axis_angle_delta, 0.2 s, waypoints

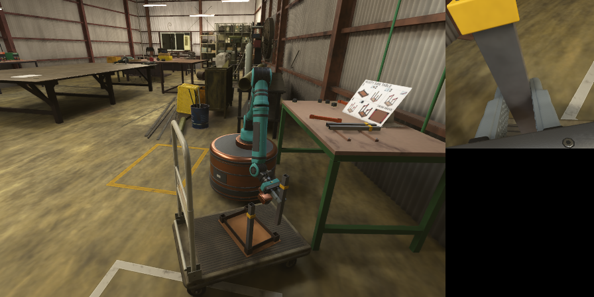R 146 -841 469, 48 -79 -37, -85 -53 1, 25. Base. Camera -163 -1858 1214, -1 91 -40, 100 1 1

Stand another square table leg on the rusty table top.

position: -0.7 -0.5 -4.0; rotation: -0.55 -0.58 -0.60 2.5; gripper: 0.0
base: 0.0 0.0 0.0
